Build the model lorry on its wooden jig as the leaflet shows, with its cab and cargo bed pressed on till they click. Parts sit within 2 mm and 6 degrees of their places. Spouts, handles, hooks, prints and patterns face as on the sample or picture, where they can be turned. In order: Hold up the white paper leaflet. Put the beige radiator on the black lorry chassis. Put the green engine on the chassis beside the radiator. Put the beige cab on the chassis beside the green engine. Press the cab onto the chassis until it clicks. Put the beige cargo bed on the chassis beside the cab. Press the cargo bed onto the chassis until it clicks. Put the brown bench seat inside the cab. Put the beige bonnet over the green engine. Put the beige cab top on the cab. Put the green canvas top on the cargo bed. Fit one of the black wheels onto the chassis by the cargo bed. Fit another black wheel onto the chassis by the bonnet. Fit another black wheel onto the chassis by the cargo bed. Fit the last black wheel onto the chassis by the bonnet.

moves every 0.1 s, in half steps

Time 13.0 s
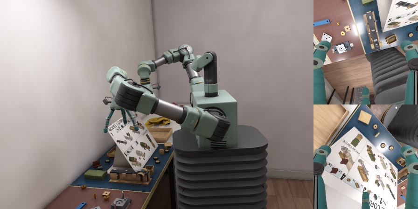C513 R479598670500600500498500400142t500418647i571541647m429541647e544522693 L455594568500600500502500600142t500582647i571459647m429459647e477545502

R503496498t500501500i499500500m501500500 L503498498t500499500i499501500m501500500
R503492498t500509500i492496500m508496500 L504496488t500491500i492505500m508505500
R503486498t500512500i490494500m510494500e495504503 L505496474t500488500i490506500m510506500
R501474497t500511500i491494500m509494500e497508507 L508494448t500489500i490505500m510506500
R501464497t500508499i491495499m509495499e499506506 L510492421t500492500i491505500m509505500
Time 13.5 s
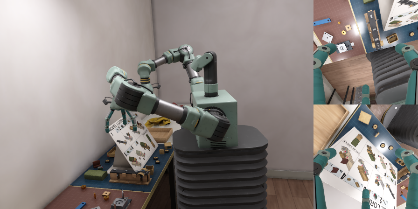C513 R479597670500600500497500400124t500430647i561535647m439535647e544522693 L455593565500600500503500600124t500570647i561465647m439465647e478544499

R502456496t500506500i491495500m509495500e502498499 L513490398t500494500i490505500m510506500
R503454498t500505500i491495500m509495500 L516490385t500495500i490506500m510506500
R502454496t500506500i490494500m510494500 L517492386t500495500i491506500m510505500
R503458498t500507500i490494500m510494500e499494494 L515494399t500493500i490506500m510506500
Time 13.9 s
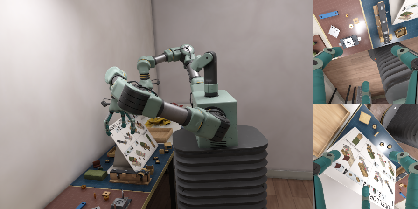C513 R479591670500600500498500400106t500436647i552530647m448530647e545521693 L457592551500600500502500600104t500564647i551470647m449471647e483545484

R503466498t500508500i490494500m510494500e497500499 L512496420t500492500i490506500m510506500
R502476499t500508500i490494500m510494500e494508506 L508496441t500492500i490506500m510506500
R502484499t500508500i490494500m510494500e493508504 L506498461t500492500i490506500m510506500
Rt500508500i490494500m510494500 Lt500491500i489506500m510506500
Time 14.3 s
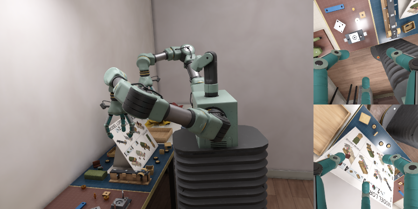C513 R479586670500600500498500400078t500447647i538522647m462522647e546522693 L458592538500600500503500600077t500553647i538478647m462478647e488545475

R502494499t500508500i489494500m511494500 Lt500492500i489506500m511506500
Rt500511500i489494500m511494500 Lt500489500i489506500m511506500
Rt500512500i491495500m509495500 Lt500488500i489506500m511506500
Rt500512500i495497500m505497500 Lt500488500i490506500m510506500
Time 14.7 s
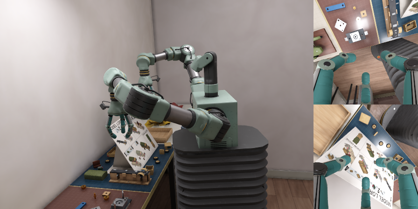C513 R479586670500600500498500400051t500460647i526515647m474515647e546522693 L458592536500600500502500600049t500540647i525485647m475485647e489546474

Rt500512500i497498500m503498500 Lt500487500i495503500m505503500
Rt500502499i497498499m503498499 Lt500487499i496502499m504502499
Rt500507498i489493496m511493496 Lt500493499m502501499
R505496497t500505500i499500500m501500500 L503496498t500494497i489506495m511506495
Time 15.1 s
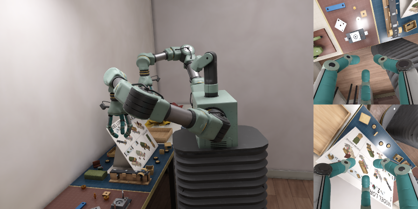C513 R479586670500600500498500400036t500469646i520512646m480512646e546522693 L458592536500600500502500600030t500526646i519489647m481489647e489545474

Rt500503501i502501501m498501501 Lt500496500i499501500m501501500
Rt500499501i503502501m497502501 Lt500495499i494503498m506503498
Rt500501500i503501500m497501500 L503496498t500487495i486508492m514508492
Lt500499500i500501500m500501500
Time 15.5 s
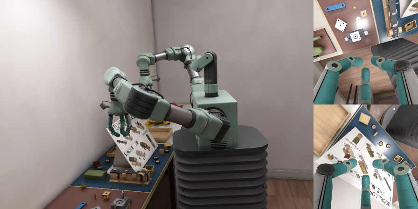C513 R479585670500600500498500400035t500472647i521512646m479512646e546522693 L458592536500600500502500600018t500521645i513492645m487492645e489545474

R502496499 Lt500503502i508496503m492496503
Lt500506504
Li506496503 B500499498
Lm498498501 B499490488
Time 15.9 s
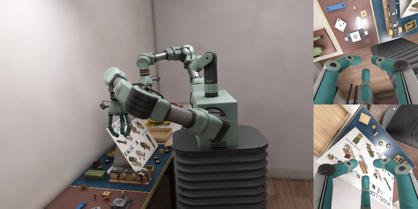C513 R479585670500600500497500400036t500474646i523513646m477513646e546522693 L458592537500600500503500600024t500521647i517490646m483490646e489545475

B498476471
B496462455
B494453443
B493450439
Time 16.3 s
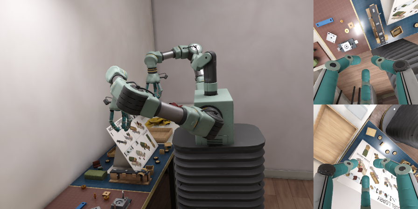C513 R493585694500600500485500401036t500474646i523513646m477513646e563522710 L456592564500600500515500599025t500521647i518490647m482489646e479545500

B494453443
B496463455
B497477471
hold
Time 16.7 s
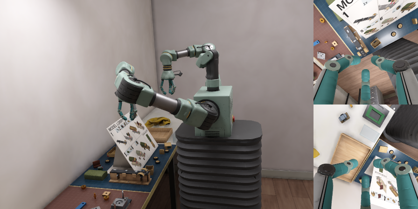C513 R515586722499600499472499404036t500474646i523513646m477513646e584522725 L460591598500600499528501596025t500521647i518490647m482489646e473545528

hold
hold
hold
hold
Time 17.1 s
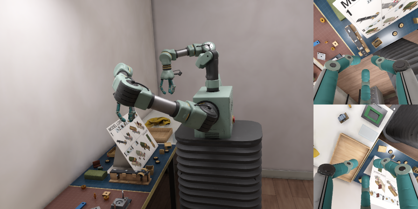C513 R513585718500600500472500404036t500474646i523513646m477513646e584522725 L459592594500600500528499596025t500521647i518490647m482489646e473545528

hold
hold
hold
hold
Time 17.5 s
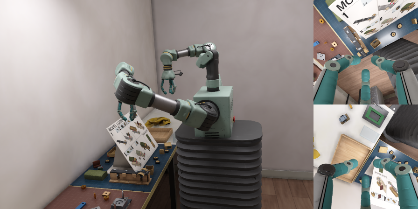C513 R514585721500600499471499404036t500474646i523513646m477513646e585522725 L460591597500600500529500596025t500521647i518490647m482489646e473545529

hold
hold
hold
hold
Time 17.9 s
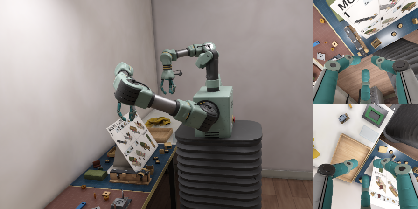C513 R514585720500600500472500404036t500474646i523513646m477513646e585522725 L459592596500600500528500596025t500521647i518490647m482489646e473545528

hold
R504496498
R507494501499498501500
R513494507499496504500
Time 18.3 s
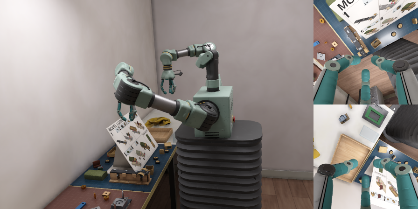C513 R514585720500600500472500404036t500474646i523513646m477513646e585522725 L459592596500600500528500596025t500521647i518490647m482489646e473545528

R517494514497494506500
R523494516497492506500
R527494520496488507500
R532494522495486509500
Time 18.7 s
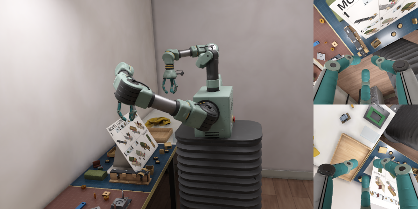C513 R517585723497600498476497403036t500474646i523513646m477513646e590525727 L460592596500600500528500596025t500521647i518490647m482489646e473545528

R535494524495484511500
R539496526495482511500
R540500527493478513500
R542504526492476514500
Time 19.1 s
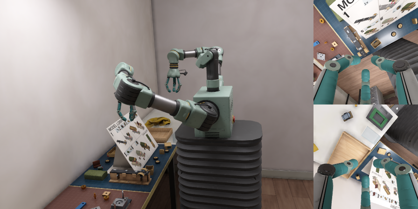C513 R522584727491599494486493401036t500474646i523513646m477513646e599531730 L459592596500600500528500596025t500521647i518490647m482489646e473545528

R540508524492472517500
R537512522492468517500
R536518517492464520500
R532522513492458520500
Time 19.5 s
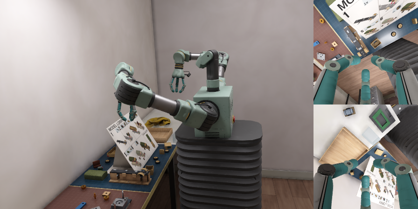C513 R528586731483598487503487401036t500474646i523513646m477513646e608541735 L460592596500600500528500596025t500521647i518490647m482489646e473545528

R526526508492454523500
R517530502492450526500e526594533
R508532494494446527500e517600535
R498532487497442530500e501604537
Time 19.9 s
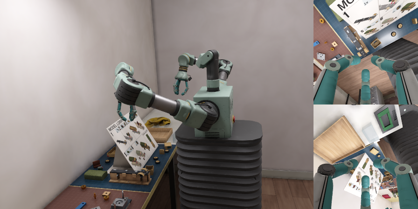C513 R531591732475594477530485406036t500474646i523513646m477513646e614555739 L460592596500600500528500596025t500521647i518490647m482489646e473545528

R488530481498436531500e485602536
R478528474501432531500e471600536
R468526464504428534500e456596535
R459520456507424537500e439592536
